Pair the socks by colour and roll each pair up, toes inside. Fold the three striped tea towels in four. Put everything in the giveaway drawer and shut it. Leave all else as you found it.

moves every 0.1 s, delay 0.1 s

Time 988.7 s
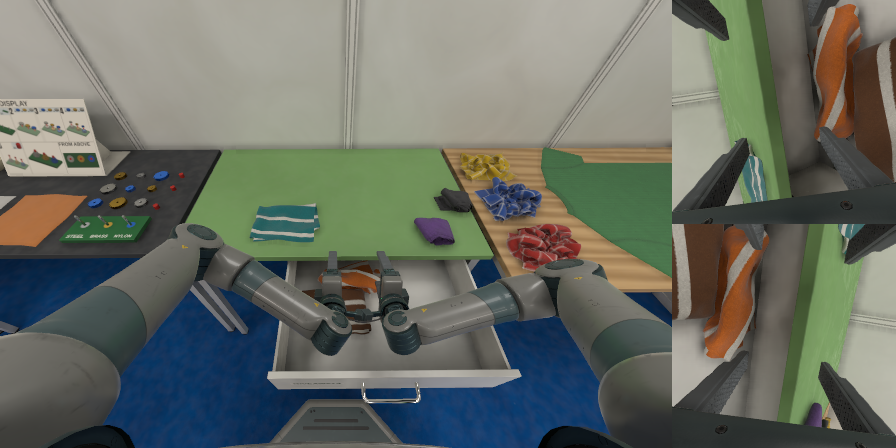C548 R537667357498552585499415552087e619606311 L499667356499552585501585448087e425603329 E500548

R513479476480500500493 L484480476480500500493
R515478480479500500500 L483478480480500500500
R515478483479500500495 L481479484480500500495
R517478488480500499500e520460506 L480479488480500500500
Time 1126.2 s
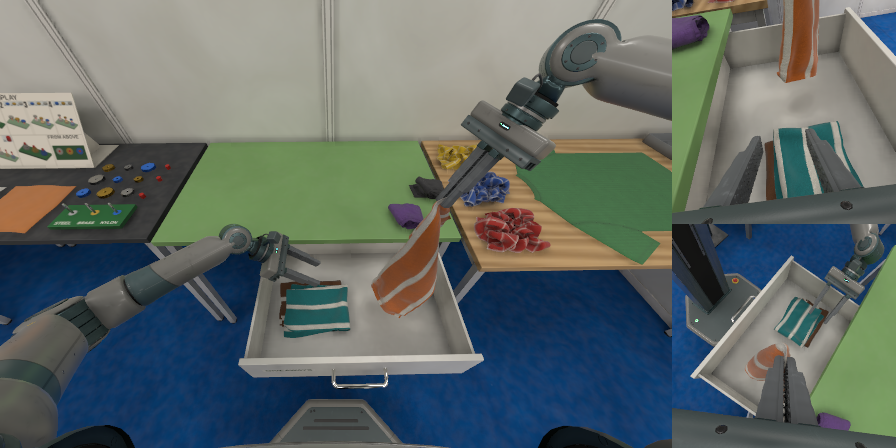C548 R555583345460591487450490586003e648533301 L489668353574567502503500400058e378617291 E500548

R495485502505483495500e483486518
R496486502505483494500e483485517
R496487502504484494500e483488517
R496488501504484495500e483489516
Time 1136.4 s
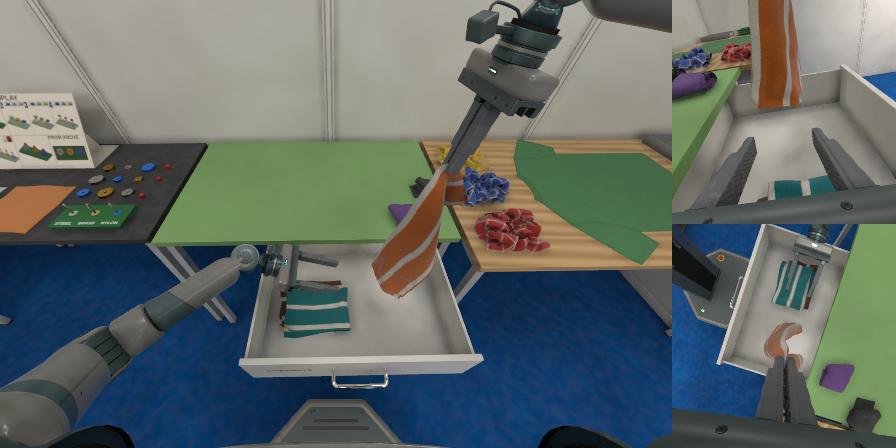C548 R555568349483598497480500598003e637514306 L504664348593538503503500400075e386630282 E500548

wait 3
R500499499500497500500 L501499499
R500499499500493500500 L502499498
R500499499500490500500 L504498497
R499499499500489500500 L504498497
R499499498500488500500 L504498497
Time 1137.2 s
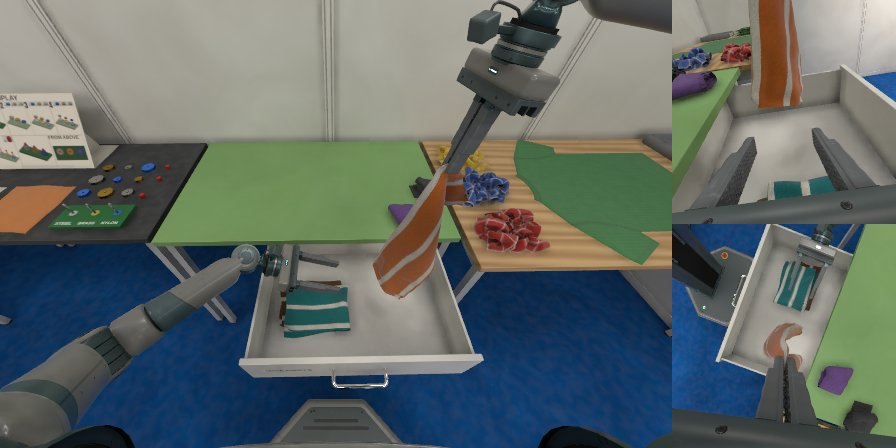C548 R555568350483598495473500596003e637515307 L505664348593538503503500400075e387630282 E500548

R499498498500488500500 L504498497
R500498498500488500500 L504498496
R500499499500488500500 L505498496
R500499499500488500500 L505499496
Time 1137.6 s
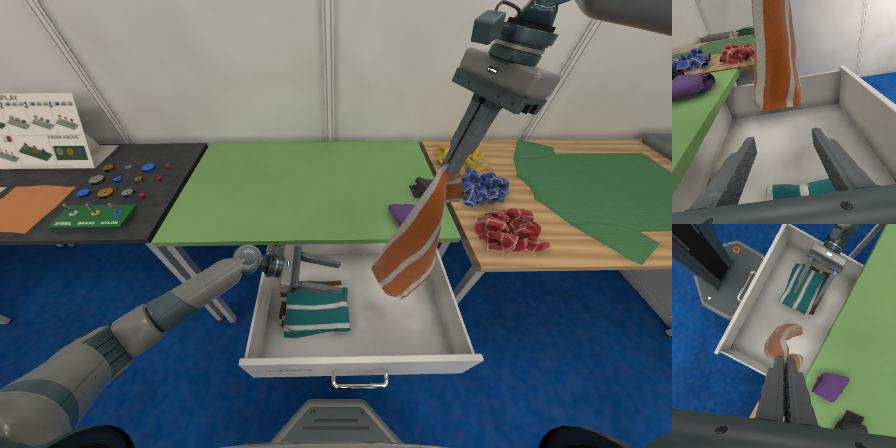C548 R555568349484598493461500592003e636515308 L506664347593538503503500400075e387630282 E500548

R500499499500488500500 L505499497
R499499499500488500500e494499505 L504498497
R499499499500488500500 L504498496
R499499498500488500500 L504498496
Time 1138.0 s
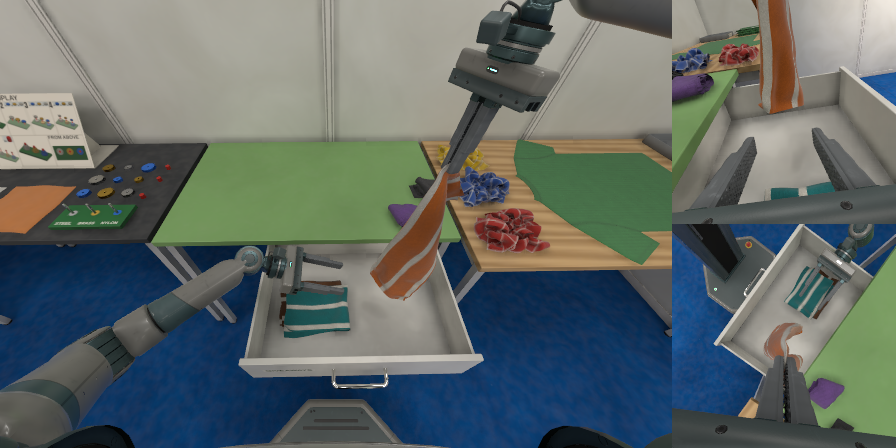C548 R555568350485598491449500586003e635516309 L507664346593538503503500400075e387631282 E500548

R500499498500488500500 L504498496
R500499498500488500500 L505498496
R500499499500489500500 L505498496
R499499499500489500500 L505498497
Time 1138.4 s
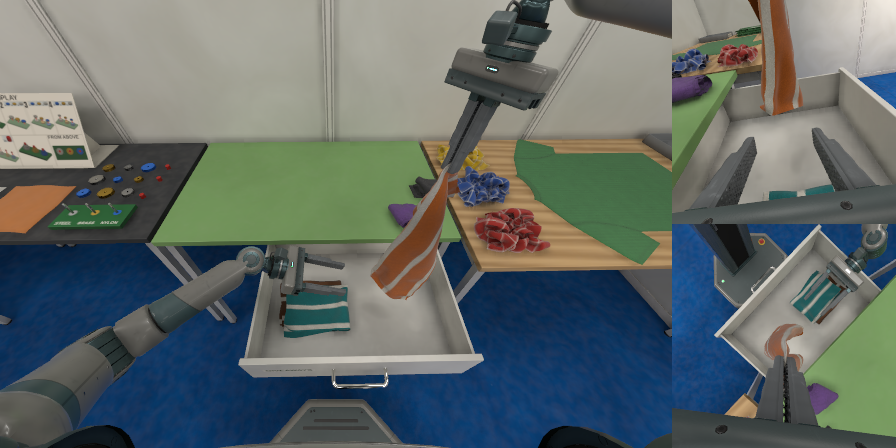C548 R555568349486598489439500579003e634516310 L509663346593538503503500400075e388631282 E500548

R499499499500489500500 L504498497
R500499499500488499500 L504498497
R500499499500488500500 L504498497
R500499499500488500500 L505498497
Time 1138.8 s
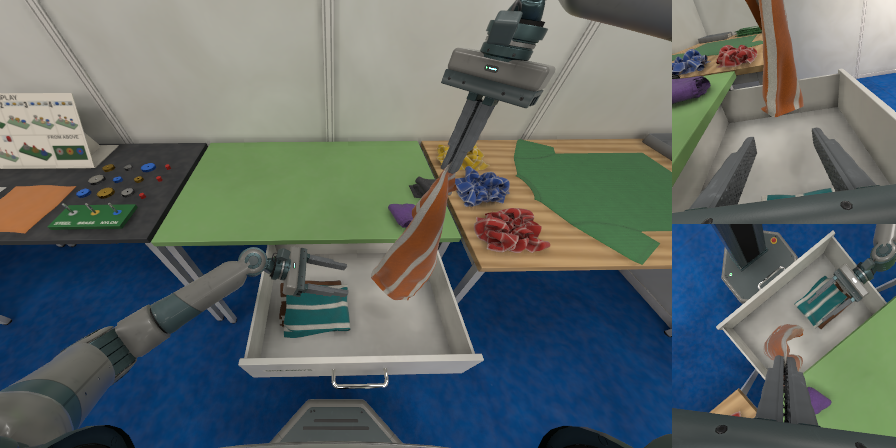C548 R555568349488598487429500570003e633517312 L510663345593538503503500400075e388631282 E500548

R500499499500488500500 L505498497
R500499499501488500500 L505498496
R499499499501489500500 L504498496
R499499498500492500500
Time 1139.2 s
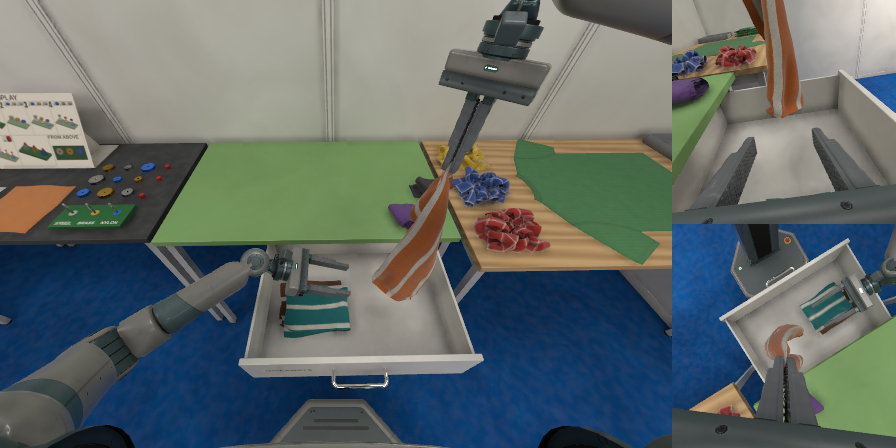C548 R555568350490598486420500560003e632518313 L512663344593538503503500400075e389631282 E500548

hold
hold
R500499499
Re499497500
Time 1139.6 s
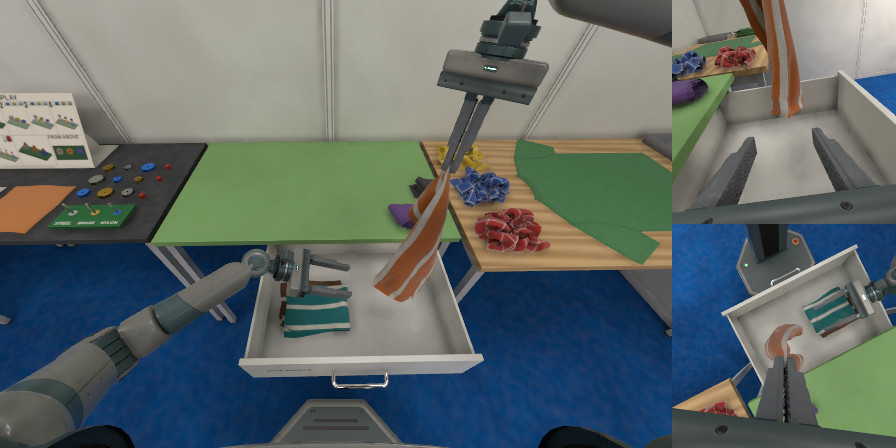C548 R555568349490598485417500556003e631518314 L512662343593538503503500400075e389631282 E500548

hold
hold
hold
hold
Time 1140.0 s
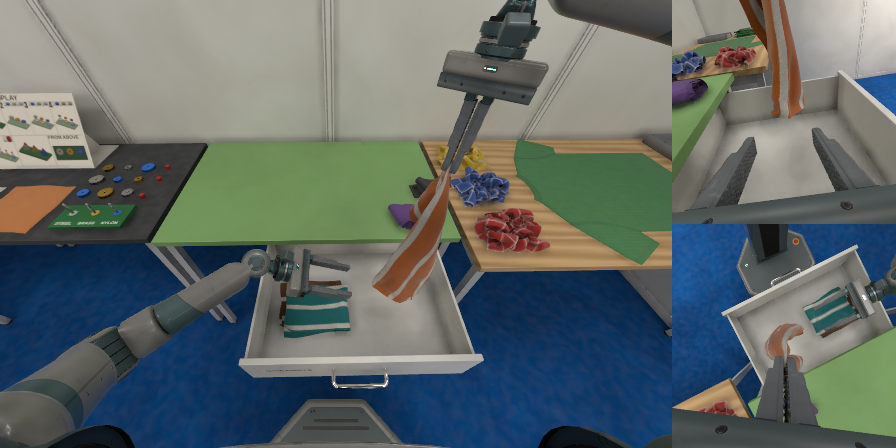C548 R555568350490598485417500556003e631517314 L512663343593538503503500400075e389632282 E500548

hold
hold
hold
hold
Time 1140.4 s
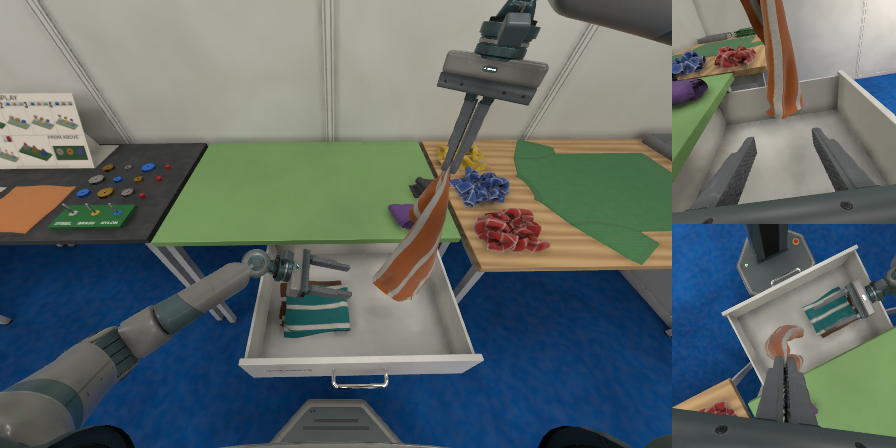C548 R555568350490598485417500556003e631517314 L512663343593538503503500400075e389632282 E500548

hold
hold
hold
hold
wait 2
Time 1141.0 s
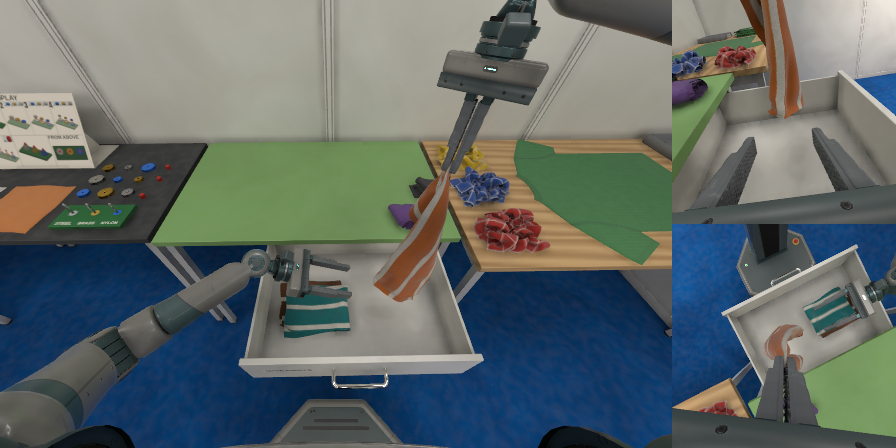C548 R555568350490598485417500556003e631517314 L512663343593538503503500400075e389632282 E500548

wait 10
L501499500501501500500
L508496502501504500500
L516492505500507500500
L522490507500510500500
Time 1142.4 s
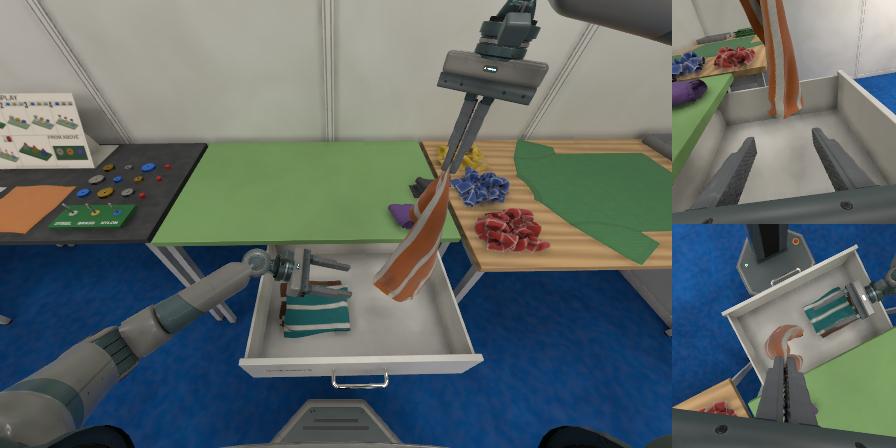C548 R555568350490598485417500556003e631517314 L514662344593538501501501400075e391632285 E500548

L525491506500511500500
L525492505500511500500
L524493503500511500500
L522494501500511500500
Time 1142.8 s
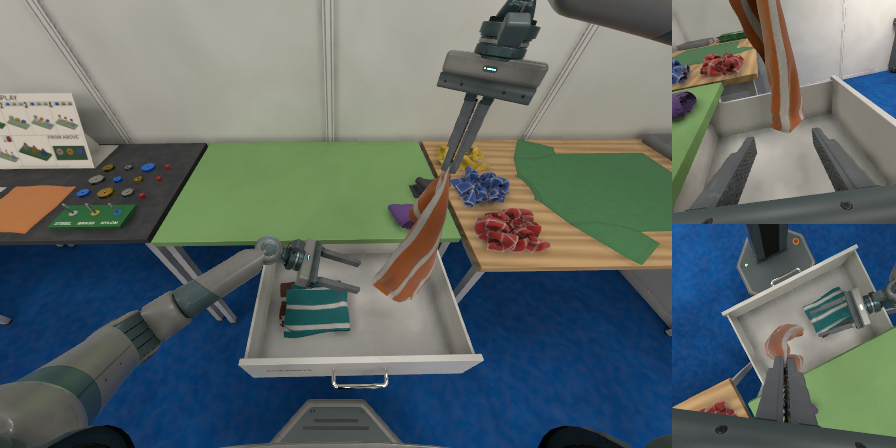C548 R555568350490598485417500556003e631517313 L521660346592537490489500401075e400631293 E500548

L520495500500510500500e526495525
L520499499500507500500e522496519
L520501498500504500497
L520504496500502500497
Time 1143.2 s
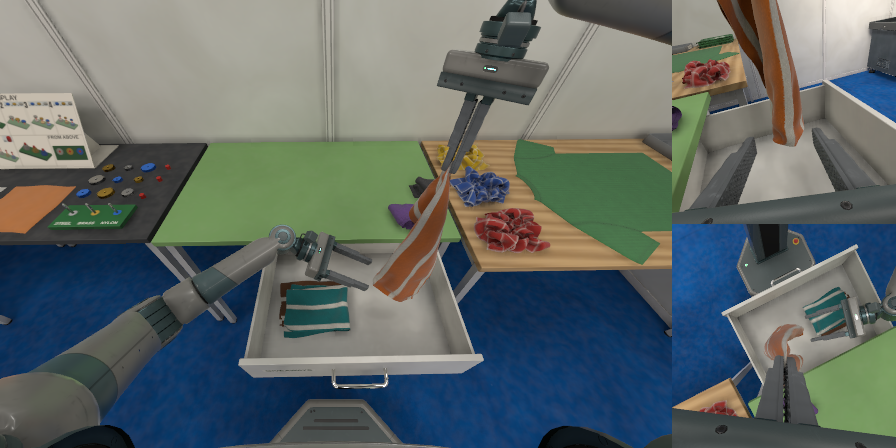C548 R555568349490598485417500556003e631517313 L528659346591537480479500402075e407630300 E500548

L520505495
L518508494
L517508494
L513507495
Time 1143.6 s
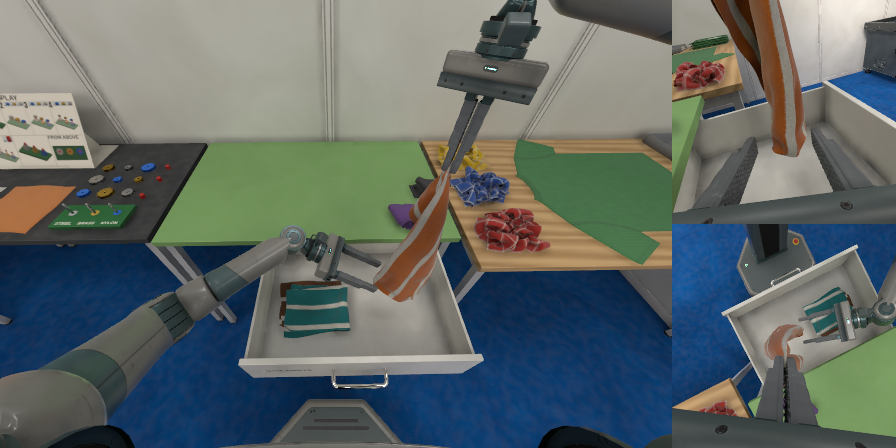C548 R555568349490598485417500556003e631517313 L534661345591537479477500403072e412631301 E500548

L509505496
L505502497
hold
hold
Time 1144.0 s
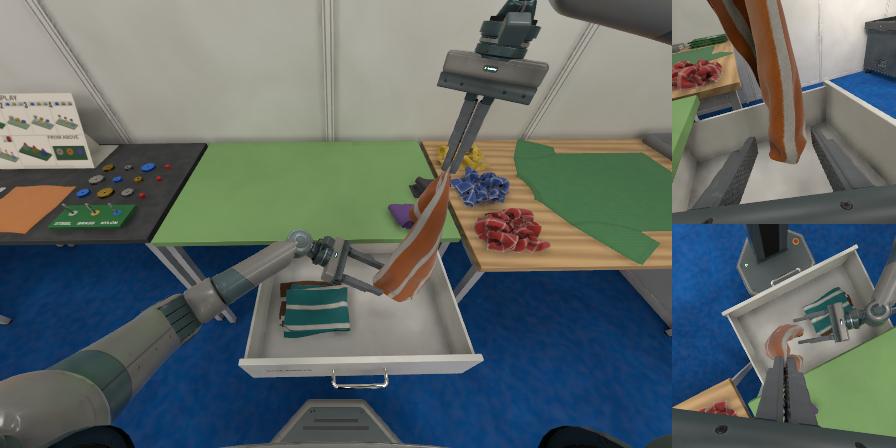C548 R555568349490598485417500556003e631517313 L537663344591537479478500403072e414632300 E500548

L500499499500500500487
hold
hold
hold
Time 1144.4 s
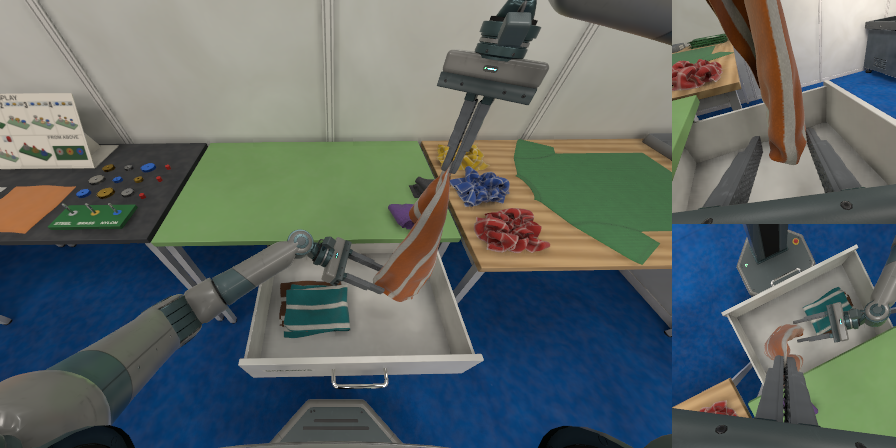C548 R555568349490598485417500556003e631517313 L538663344590537479478500403059e414632300 E500548

L499499500501500500487
hold
L499499499500500500487
hold
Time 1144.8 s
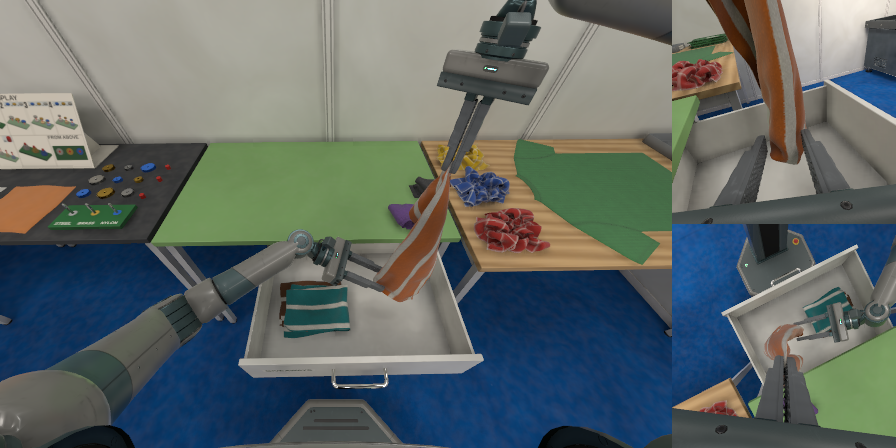C548 R555568349490598485417500556003e631517313 L538663344590537479478501403033e414632300 E500548

hold
hold
L499499499500500500490
L499499499500500500490
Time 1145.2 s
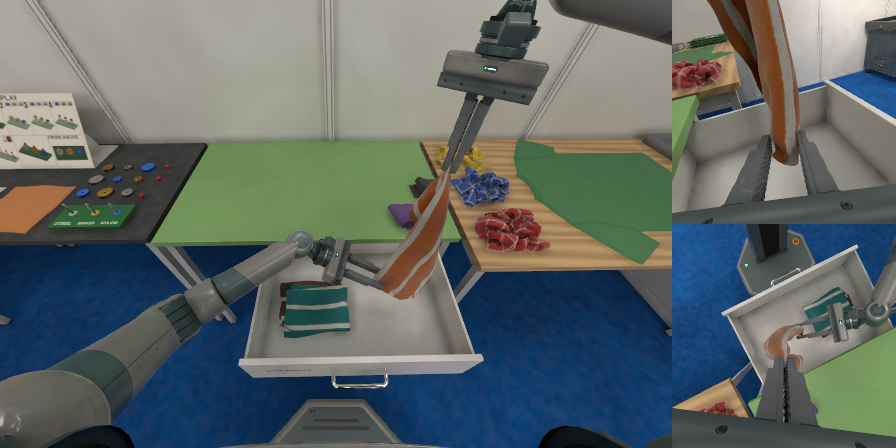C548 R555568349490598485417500556003e631517313 L538663344590537479478500403023e414632300 E500548

L499499499501500500497
hold
hold
L500499499
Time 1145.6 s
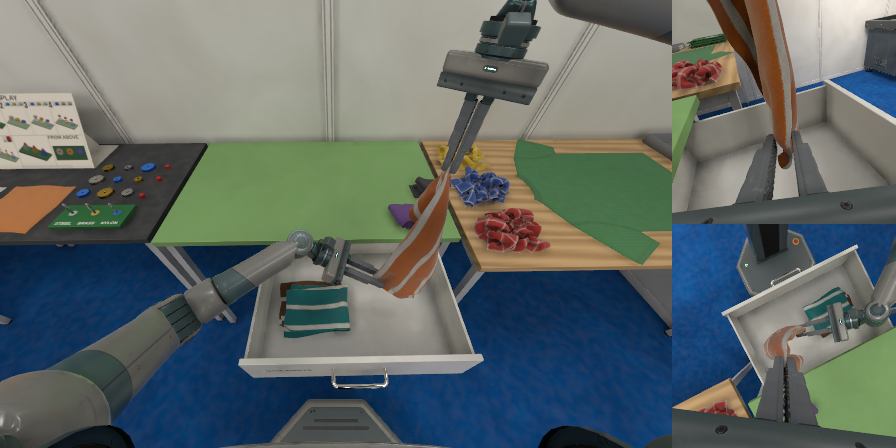C548 R555568349490598485417500556003e631517313 L538663344590537479478501403020e414632300 E500548

L500499499500500500490
hold
L500499499500500500497
hold
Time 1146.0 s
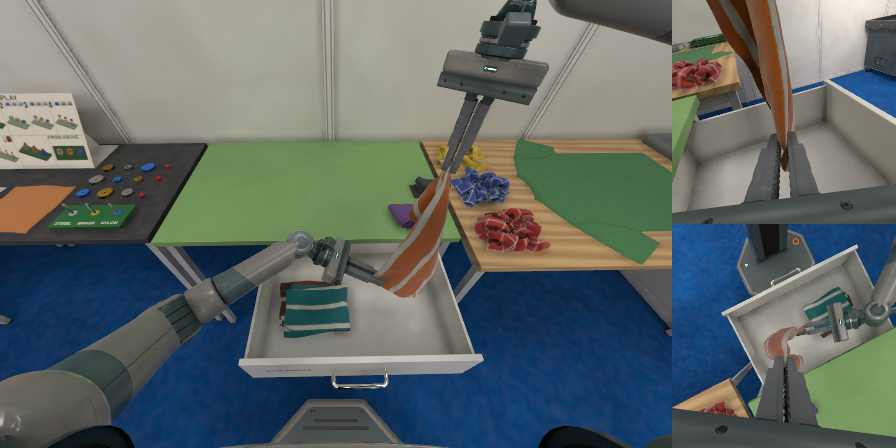C548 R555568349490598485417500556003e631517313 L538663344590537479478501403005e414632300 E500548

L499499499500500500495
hold
hold
hold
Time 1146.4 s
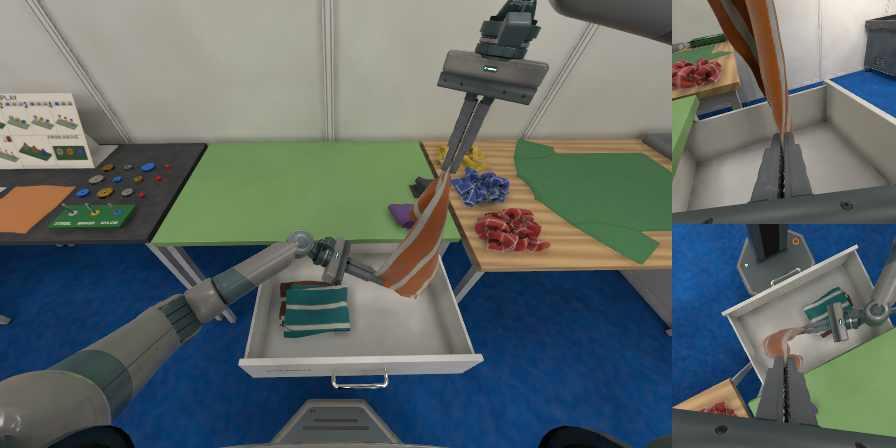C548 R555568349490598485417500556003e631517313 L538663344590538479478501403003e414632300 E500548

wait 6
R501500500499502502500 L489497501500499503500
R502502501498505504500 L478495503501498506500
R503504503497507506500 L469493505501498509500
R503505503497508506500 L466492505501498510500
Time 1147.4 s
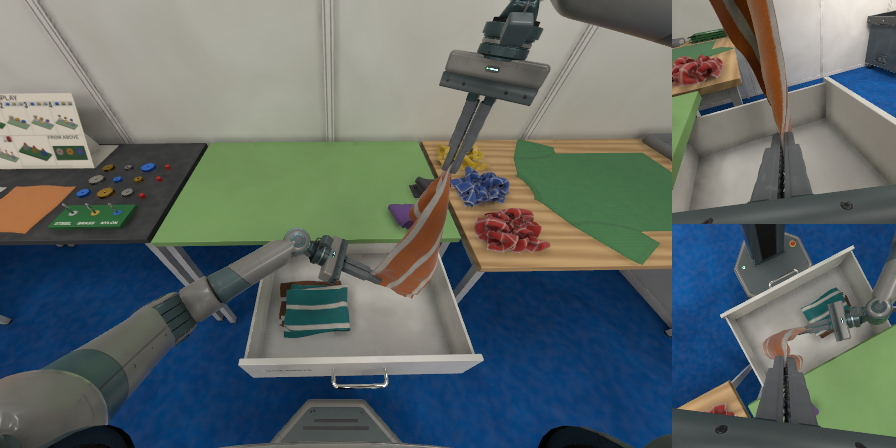C548 R556569350486598484419499559003e633519313 L533662345589542481479500402003e409630301 E500548

R504505503497508507500 L466491504501498510500
R504505503497508507500 L466491505501498510500
R503506503497508507500 L466490504501498511500
R502507503496508507500 L467490504501499511500e476476510
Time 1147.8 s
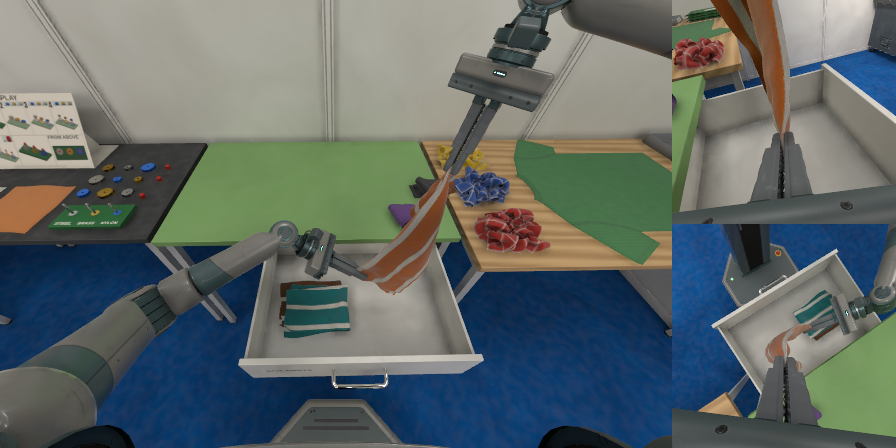C548 R557571351478596482425495566003e637522311 L522659347584552484482499402003e400624303 E500548

R502507503496508507500 L467489505501498511500
R501507504496508507500 L467489505501498511500
R501507503497508507500 L468488504501498510500
R500508503497508507500 L467488504501498510500
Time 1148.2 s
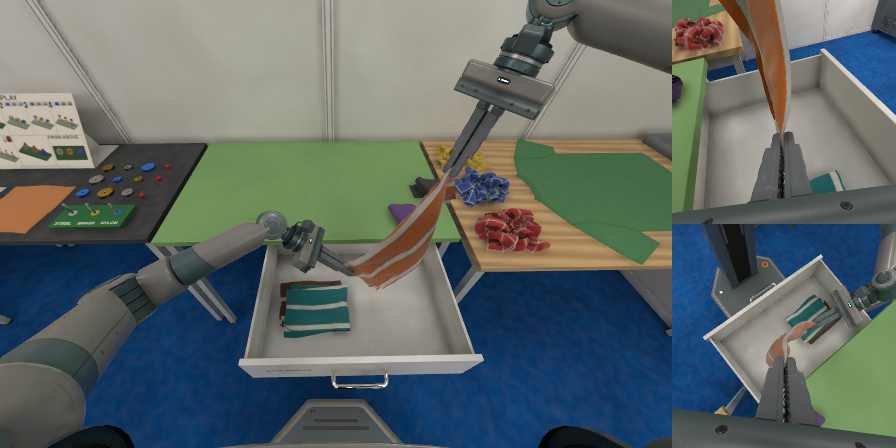C548 R558574353469593480432493573003e640527309 L512656348577562486484498401003e393616305 E500548

R500508503497508507500 L468488504501498511500
R500509503497508507500 L468487504501498511500
R500510503496508507500 L469486505501498511500
R499510503496508507500 L469485505501499511500
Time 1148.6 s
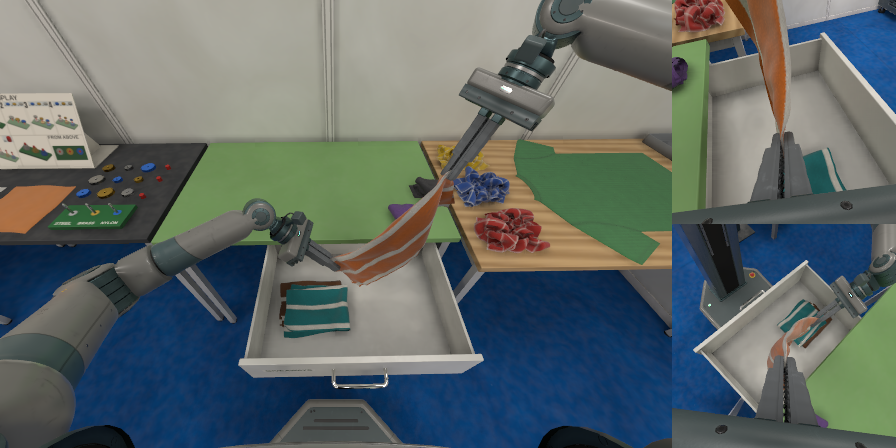C548 R558577354460589480439491579003e643531307 L502652350569571488487497401003e387610307 E500548

R499511503496508507500 L469485505501499511500
R499511503497509506500 L470485505501498510500
R499511503497509507500 L470485504501498510500
R498511503497508507500e506511495 L470484504501498511500
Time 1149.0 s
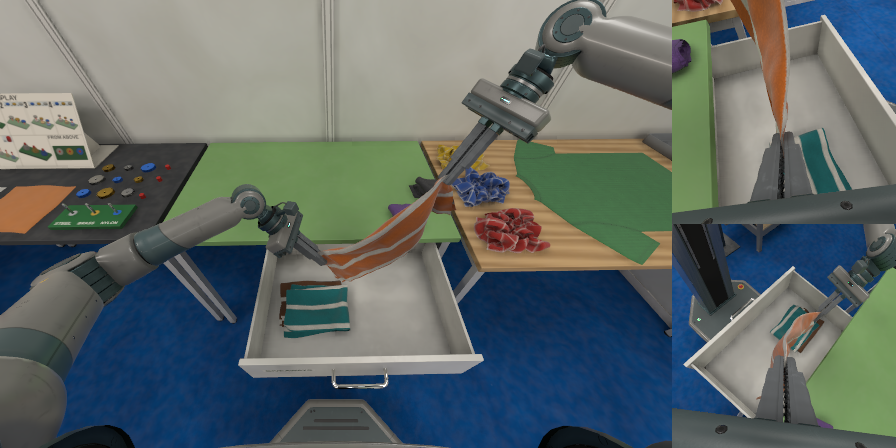C548 R558581356452585480447490584003e645535305 L492648352561579490489497401003e382603308 E500548

R497511503497508507500e505511496 L471483504501498511500
R497512503496508507500e504511497 L471483505501498511500
R497513503496508507500 L472482505501498511500
R496513503496509507500 L472482504501498511500
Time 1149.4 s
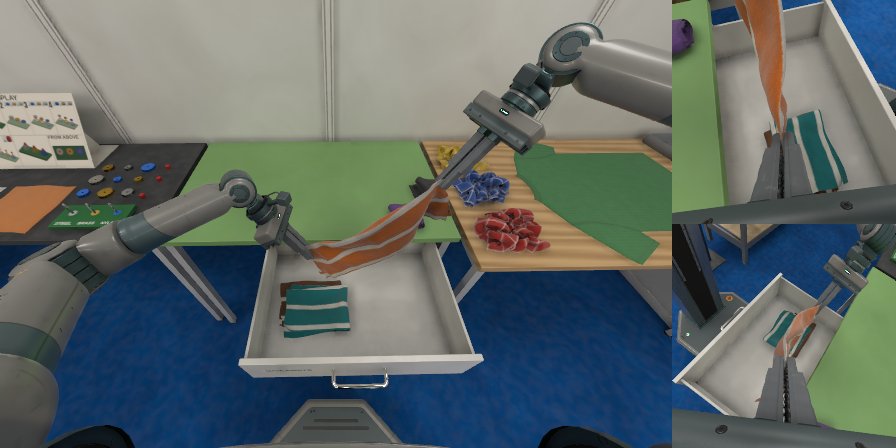C548 R557584357444580481455490589003e647538303 L483643353551586492491497400003e379596310 E500548

R496513503497509507500 L472482504501498511500
R495513503497509507500 L472482504501498511500
R494514503497508507500 L473481504501498511500
R494514503496508507500 L474481504501498510500
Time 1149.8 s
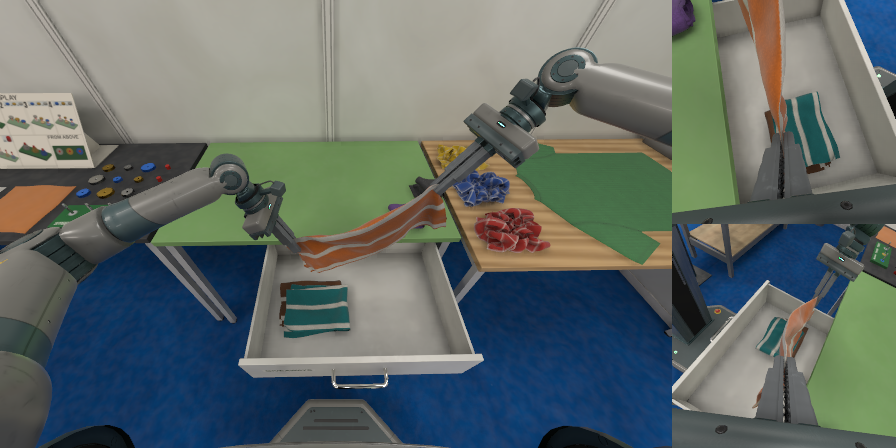C548 R556589358436575484465490593003e650543301 L474637355541591494494497400003e377589312 E500548

R494514503496508507500 L474480504501498510500
R495514503497508507500 L475480504501498511500e496477507
R494515503497508506500 L475479504501498511500
R493515503497508507500 L476479504501498511500
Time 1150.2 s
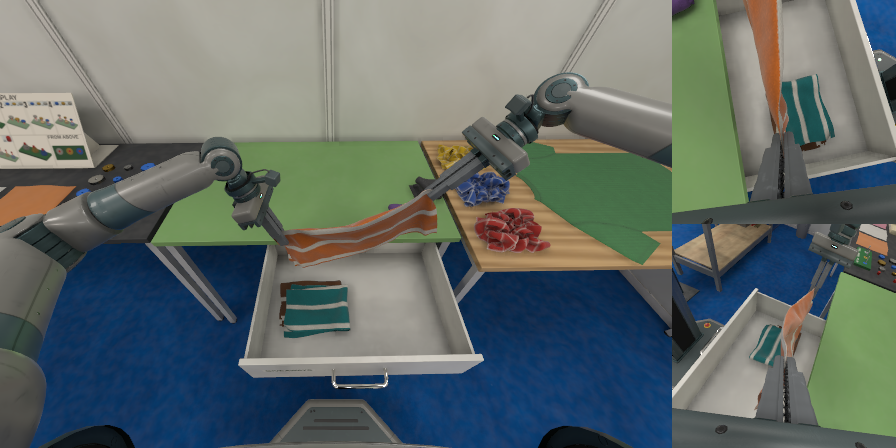C548 R554594360429569486474492596003e651547299 L466631356530595496496497400003e375582314 E500548

R492515502496508507500 L476479504501498511500
R491515503496509507500 L477479505501498511500
R490515503496509507500 L478479505501498511500
R490515503497509507500e502511497 L478478504501497511500
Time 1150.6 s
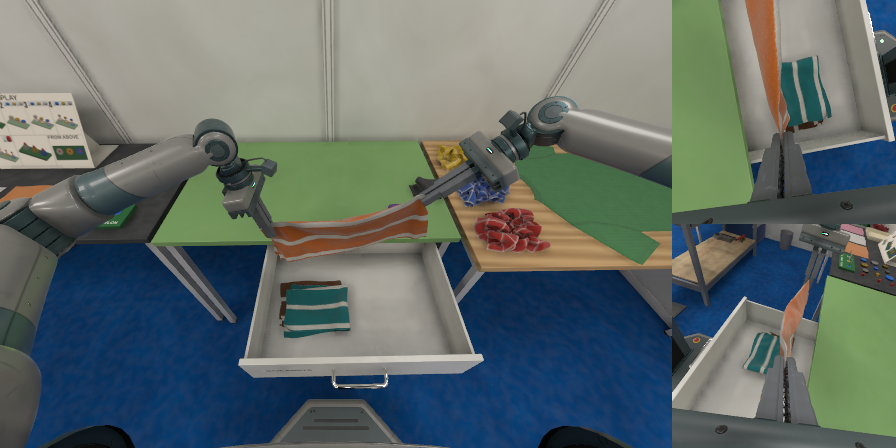C548 R552598361424564490482494598003e652551298 L460625358520598498498498400003e375577315 E500548

R489515503497508507500 L478478504501497511500
R489516503497508506500 L479477504502498511500
R488516503496508507500 L479477504501498511500e501473507
R489516503497508506500 L481478504501498510500e501468507
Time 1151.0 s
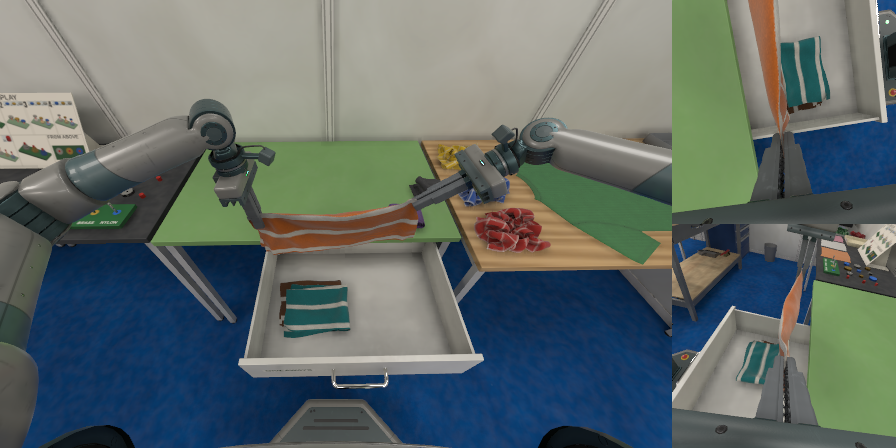C548 R548603362419558494491497600003e653554297 L453618360508600499501499400003e376571318 E500548

R491512501498506505500 L486483503501498507500e502473506
R495506500 L492490501
hold
hold
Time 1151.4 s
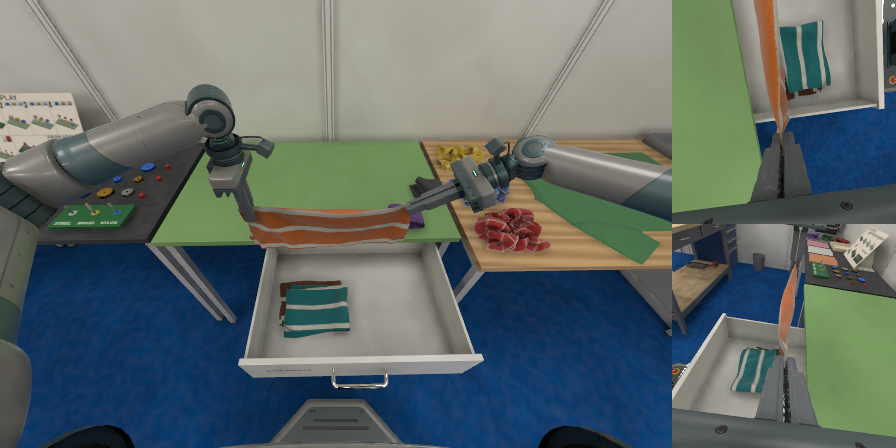C548 R546607363415553498497499600003e653558296 L449614361501600500503500400003e375562319 E500548

hold
hold
hold
hold
